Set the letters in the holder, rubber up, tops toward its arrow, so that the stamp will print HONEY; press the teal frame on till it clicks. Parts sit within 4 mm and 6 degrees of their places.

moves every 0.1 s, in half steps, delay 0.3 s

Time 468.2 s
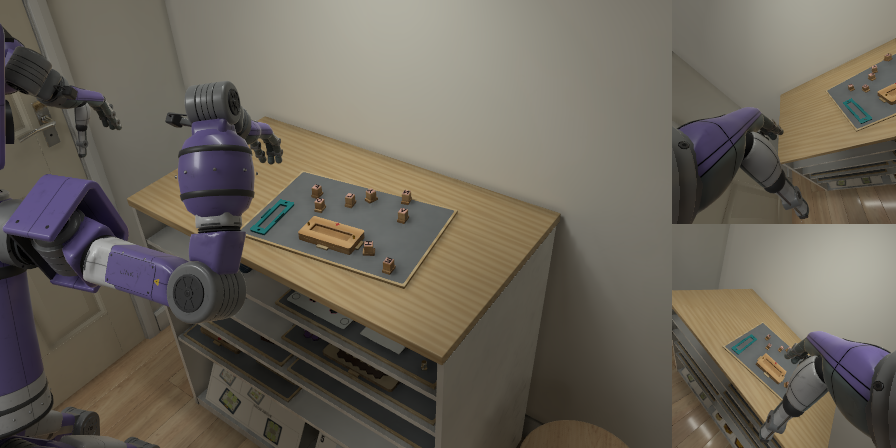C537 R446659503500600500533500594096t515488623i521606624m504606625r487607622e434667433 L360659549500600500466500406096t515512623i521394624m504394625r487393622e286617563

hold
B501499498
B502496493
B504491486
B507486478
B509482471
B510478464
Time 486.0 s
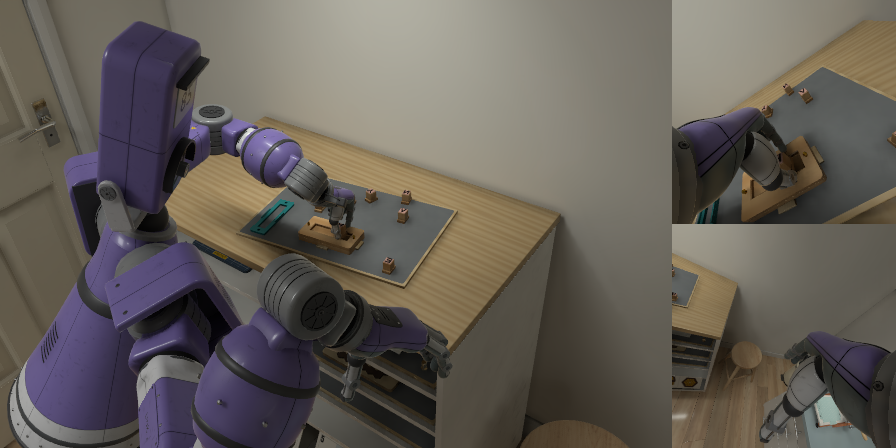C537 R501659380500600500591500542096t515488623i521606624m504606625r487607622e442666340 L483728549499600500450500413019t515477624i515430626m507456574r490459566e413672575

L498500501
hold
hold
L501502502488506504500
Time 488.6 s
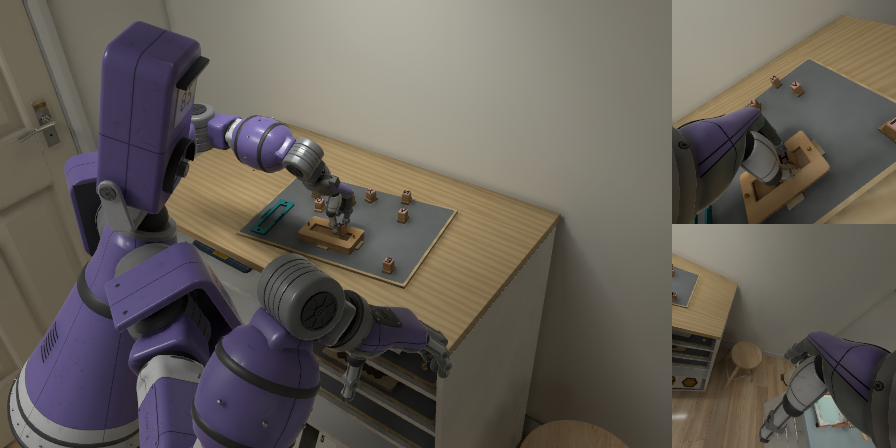C537 R501659380500600500591500542096t515488623i521606624m504606625r487607622e442666340 L482729550494598479440479422006t515468624i516439625m507456569r490459561e404672578

L500496497510494497500
L498492494519490496500m500500497r500499498
L499490491524488495500
L500490490525488494500m500499498r500499499
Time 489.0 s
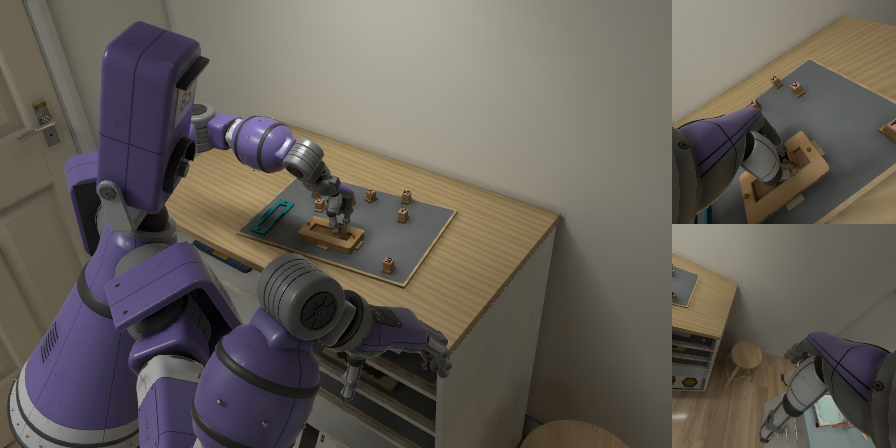C537 R501659380500600500591500542096t515488623i521606624m504606625r487607622e442666340 L482728550495598482442482421006t515468624i516439625m507456566r490458558e405672578

L507490490519492496500e533492488
L513494491509496499500e529490489
L513498493504498499500
L508500494
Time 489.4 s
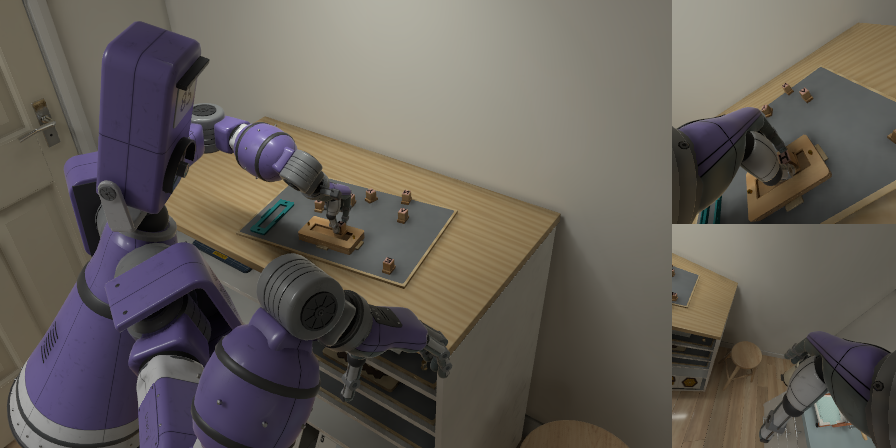C537 R501659380500600500591500542096t515488623i521606624m504606625r487607622e442666340 L483726549500600498448498415006t515468624i516439625m507455564r490457556e411671576

L505500496
hold
hold
hold
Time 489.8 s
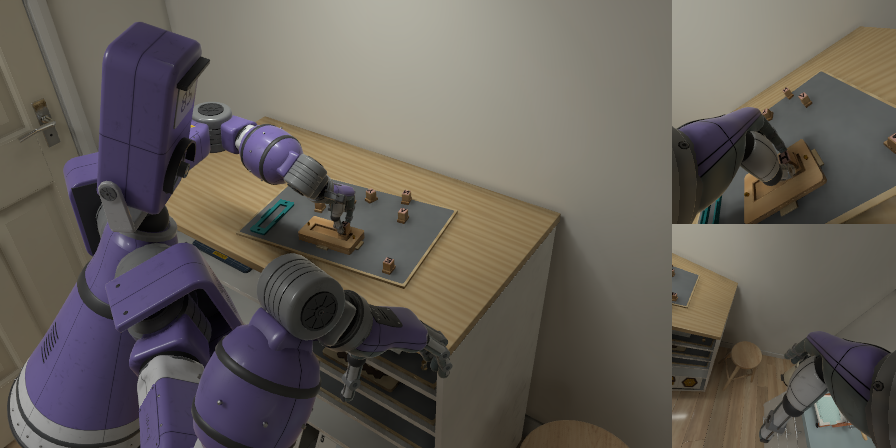C537 R501659380500600500591500542096t515488623i521606624m504606625r487607622e442667340 L485726548500600500449500414006t515468624i516439625m507455563r490457556e414671575

L500504500501498502500
L502508499501496502500
L502512499
L500512500
L500510500
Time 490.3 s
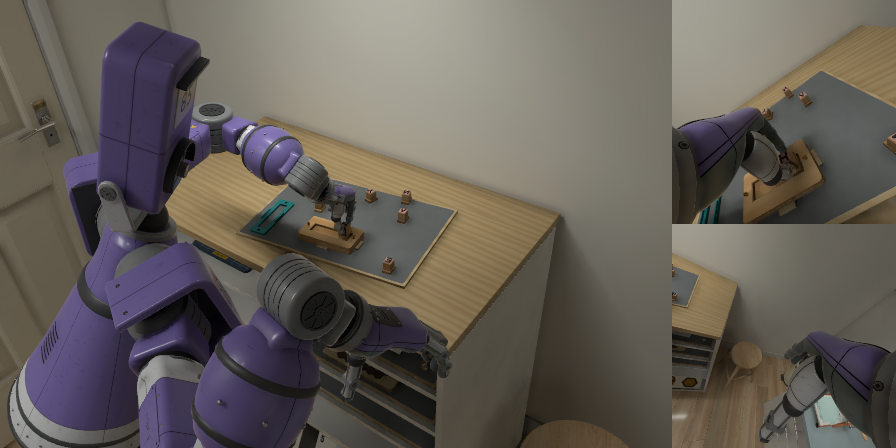C537 R501659380500600500591500542096t515488623i521606624m504606625r487607622e442667340 L485727548500600500450500413006t515468624i516439625m507455563r490457556e415671574

L500508497t503483494m500500499
L500506497
L500504500
hold
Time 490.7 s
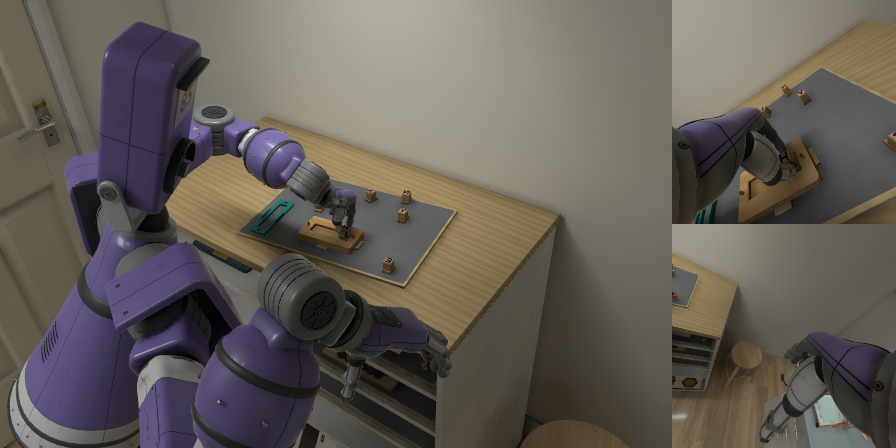C537 R501659380500600500591500542096t515488623i521606624m504606625r487607622e442667340 L485729547500600501450500413006t515468624i516439625m507455563r490457556e416673574

hold
Lt502488496i501513496
Lt501496499i501504499
Lt500501500i500499500
Lt500501500i500499500
